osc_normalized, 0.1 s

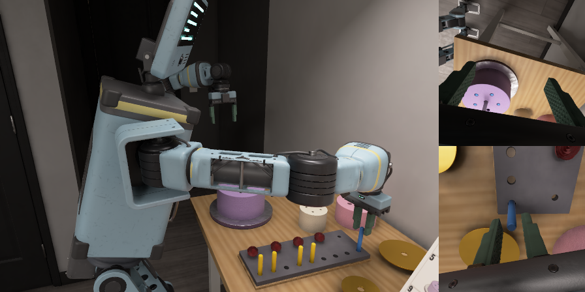R 583 -357 962, 0 0 -100, -14 99 0, 26. L 406 284 1155, 0 -15 -99, 100 0 0, 90. Base. Camera -67 -913 1478, 33 88 -33, 93 -36 -1

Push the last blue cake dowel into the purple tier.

[0.000, 0.000, 0.000, 0.000, 0.000, 0.000, 0.53, 0.000, 0.000, 0.000, 0.000, 0.000, 0.000, -0.64, 0.000, 0.000, 0.000]
